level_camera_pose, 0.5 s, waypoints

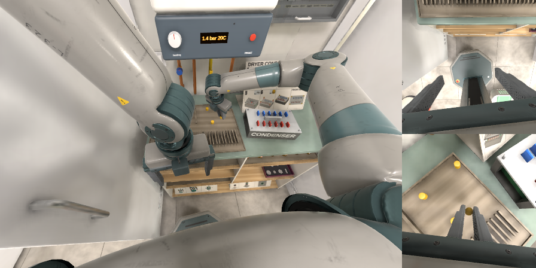R 121 554 551, 27 93 26, 69 1 -72, 19. L -49 401 145, 0 100 0, 97 0 22, 128. Camera 633, 0 80 60, 100 0 0
R530639388527593526569501428019 L488600286500600500597500522128

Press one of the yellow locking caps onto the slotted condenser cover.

R567626378527593526569500428000 L488600286500600500597500523128
